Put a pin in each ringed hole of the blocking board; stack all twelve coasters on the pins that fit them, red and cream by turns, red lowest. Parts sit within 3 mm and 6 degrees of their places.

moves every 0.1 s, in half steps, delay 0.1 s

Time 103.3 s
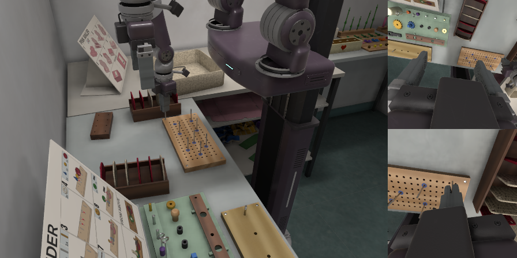C535 R470654503498600499438499579003e467527501 L469574409500600500467500594094e526484430

R534516506
R515508500
hold
R504500499
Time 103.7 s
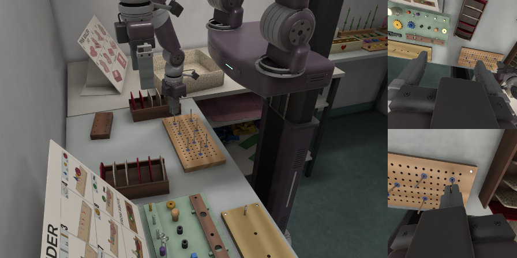C535 R479658505498600498438500579003e469532498 L469574409500600500467500594094e526484430

hold
hold
R501500498
R501502498
R501504498500500498500
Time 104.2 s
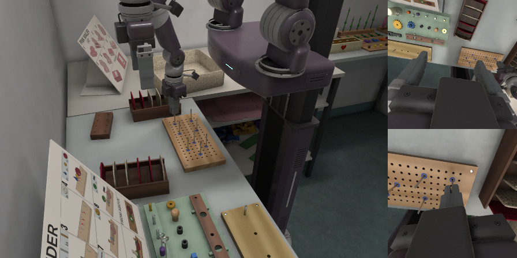C535 R479658505498600498438500579003e469532498 L469574409500600500467500594094e526484430

R501506498
R501508498
R502512500
R502520500
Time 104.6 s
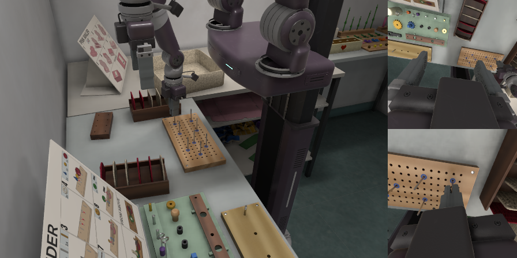C535 R479660505499600498438501579003e468534498 L469574409500600500467500594094e526484430

R502524500
R502522500
R502518500
hold
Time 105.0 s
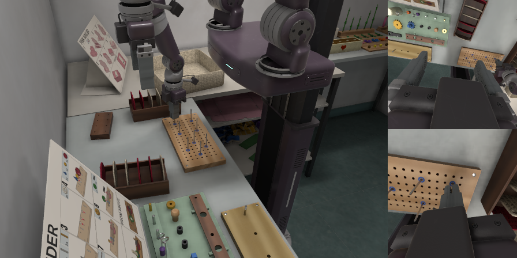C535 R479664505499600498438501579003e467538498 L469574409500600500467500594094e526484430

hold
hold
R501508498502500500519
hold
hold
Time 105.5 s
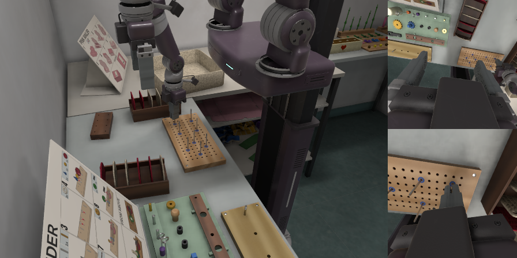C535 R479664505499600499438500579003e467538498 L469574409500600500467500594094e526484430

hold
R504496499
R504490499
R502478500
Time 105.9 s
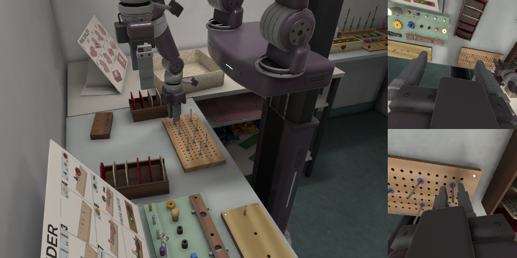C535 R479665505499600499438500579022e467539497 L469574409500600500467500594094e526484430

R502452500
R501428498
R503414497
R504414499500500500500
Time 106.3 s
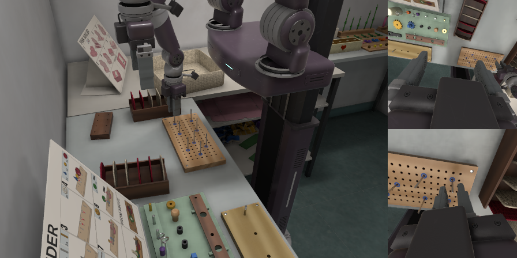C535 R478656505499600499438500579022e469530499 L469574409500600500467500594094e526484430

R502438500
R502466500
R501486498
hold
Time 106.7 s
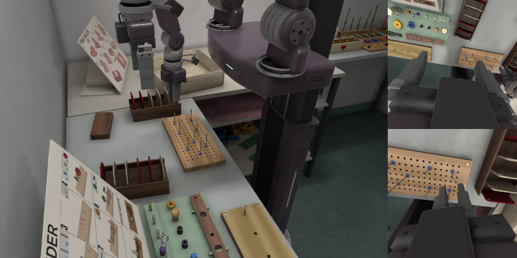C535 R479643505499600499438500579022e474516502 L469574409500600500467500594094e526484430

hold
R504500499
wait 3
R504498501
hold
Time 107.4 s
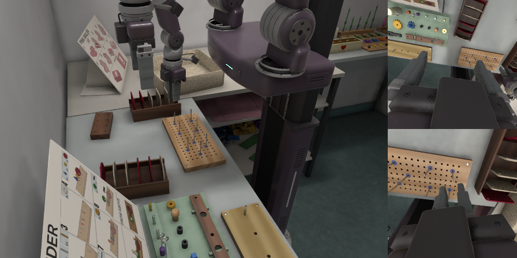C535 R479642505499600499438500579022e475516502 L469574409500600500467500594094e526484430

R502500500
hold
hold
B497500503
B488502512
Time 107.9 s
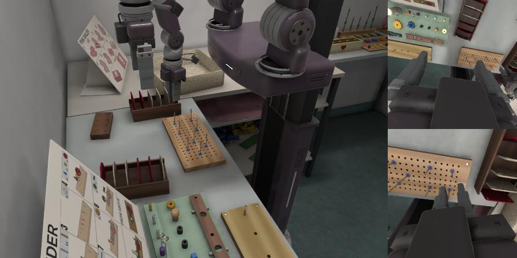C535 R479642505499600499438500579022e474516502 L469574409500600500467500594094e526484430

B475504526
B461505539
B449506550
B442507558
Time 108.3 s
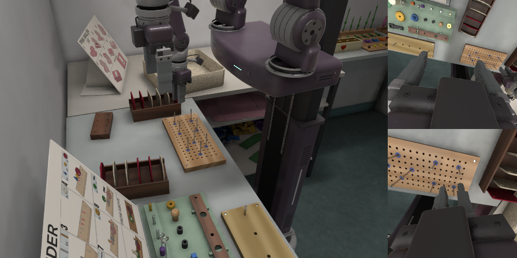C535 R486643501500600499433501575022e483515498 L482575404500600500461500592094e540484430

B437507564
B435507566
B435507565
B440507561
